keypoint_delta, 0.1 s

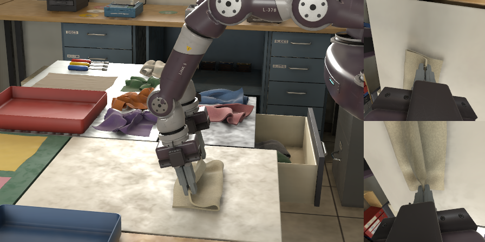R 59 614 1417, 29 96 -3, -95 29 11, 5. L 29 613 1213, 28 96 -3, -95 29 11, 6. Base. Camera 1456, 1 34 94, 100 -2 0

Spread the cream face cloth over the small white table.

R496509501501499499509497498 L496509501509497498501499499 B500500500
